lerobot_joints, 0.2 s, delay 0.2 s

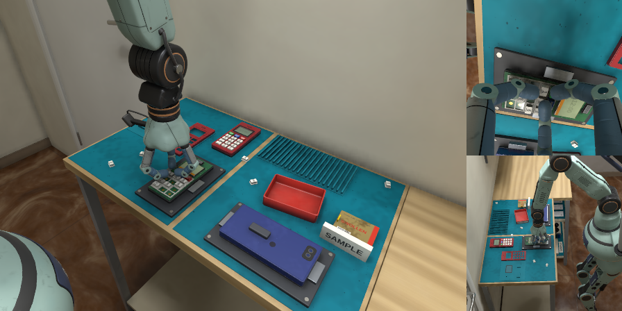R joints -2 33 128 0 14 17, 372 14 30, 1 0 -100, 96 -26 1, 16, tips 0 -16 133, 14 9 132, -13 9 133. Torso joints 310. Base. Camera 34 -376 471, 66 44 -61, 58 -81 4
{"j1.pos": -1.9, "j2.pos": 33.0, "j3.pos": 127.7, "j4.pos": 0.1, "j5.pos": 13.6, "j6.pos": 17.1, "grip.pos": 11, "thumb_x.pos": 0.0, "thumb_y.pos": -15.7, "thumb_z.pos": 132.6, "index_x.pos": 13.9, "index_y.pos": 9.5, "index_z.pos": 132.5, "middle_x.pos": -12.9, "middle_y.pos": 8.6, "middle_z.pos": 133.0, "t1.pos": 310.0, "forward.pos": 0.0, "left.pos": 0.0, "turn_left.pos": 0.0}

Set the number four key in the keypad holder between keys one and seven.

{"j1.pos": -1.9, "j2.pos": 32.4, "j3.pos": 127.8, "j4.pos": 0.1, "j5.pos": 14.1, "j6.pos": 17.1, "grip.pos": 17, "thumb_x.pos": 0.0, "thumb_y.pos": -19.9, "thumb_z.pos": 132.5, "index_x.pos": 16.9, "index_y.pos": 10.9, "index_z.pos": 132.4, "middle_x.pos": -17.2, "middle_y.pos": 10.2, "middle_z.pos": 132.9, "t1.pos": 310.0, "forward.pos": -0.1, "left.pos": 0.3, "turn_left.pos": 0.0}
